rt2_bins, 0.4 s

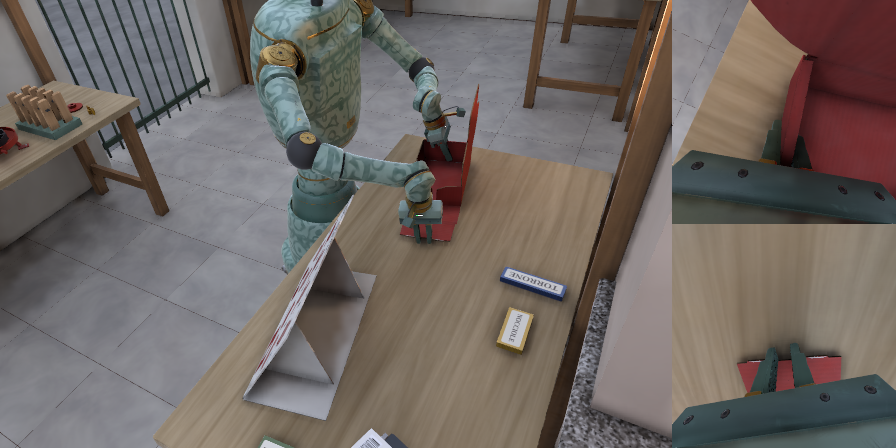R 543 -332 14, 8 5 -100, -96 -27 -9, 19. L 474 70 25, 36 8 -93, 19 -98 -1, 9. Base. Camera 925 -1324 978, -43 64 -64, 87 48 -10

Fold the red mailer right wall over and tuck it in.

0 127 127 129 161 132 103 211 128 128 128 128 128 128 255 128 128 128
